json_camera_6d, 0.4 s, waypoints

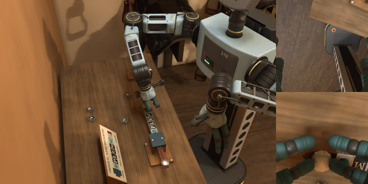R 58 62 1377, 20 65 74, 38 64 -67, 14, tips 19 -15 109, 19 15 109, -19 16 110, -19 -18 110. L 243 145 996, 2 72 70, -54 -58 61, 112, tips 19 66 131, 19 -66 131, -19 -66 131, -19 66 131. Base. Camera 1071, -1 -72 -70
{"right": {"position": [0.058, 0.062, 1.377], "rotation": [0.902, -0.415, 0.118, 0.382, 0.641, -0.665], "gripper": 0.014, "thumb": [0.019, -0.015, 0.109], "index": [0.019, 0.015, 0.109], "middle": [-0.019, 0.016, 0.110], "ring": [-0.019, -0.018, 0.110]}, "left": {"position": [0.243, 0.145, 0.996], "rotation": [-0.843, 0.386, -0.375, -0.538, -0.583, 0.609], "gripper": 0.112, "thumb": [0.019, 0.066, 0.131], "index": [0.019, -0.066, 0.131], "middle": [-0.019, -0.066, 0.131], "ring": [-0.019, 0.066, 0.131]}, "base": [0.000, 0.000, 0.000]}

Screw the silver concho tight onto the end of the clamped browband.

{"right": {"position": [0.058, 0.062, 1.377], "rotation": [0.896, -0.427, 0.122, 0.394, 0.637, -0.662], "gripper": 0.025, "thumb": [0.019, -0.021, 0.109], "index": [0.019, 0.021, 0.109], "middle": [-0.019, 0.014, 0.104], "ring": [-0.019, -0.013, 0.105]}, "left": {"position": [0.243, 0.145, 0.996], "rotation": [-0.843, 0.386, -0.375, -0.538, -0.582, 0.610], "gripper": 0.112, "thumb": [0.019, 0.066, 0.131], "index": [0.019, -0.066, 0.131], "middle": [-0.019, -0.066, 0.131], "ring": [-0.019, 0.066, 0.131]}, "base": [0.000, 0.000, 0.000]}
